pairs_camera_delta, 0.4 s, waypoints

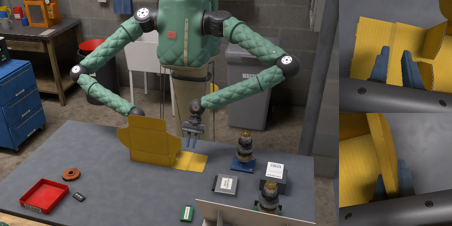R -192 217 1987, -6 97 22, -95 -13 29, 9. L 112 174 1866, -16 98 9, -94 -18 28, 20. Base. Camera 2032, -4 -86 -51

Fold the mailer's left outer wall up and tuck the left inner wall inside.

R: position x=+0 y=+0 z=+2 rotation rx=-1.4 ry=+1.7 rz=-2.8 grip=-9 | L: position x=+78 y=+38 z=-23 rotation rx=+10.0 ry=-1.1 rz=+1.6 | base forward=+0 left=+0 turn_left=+0.0
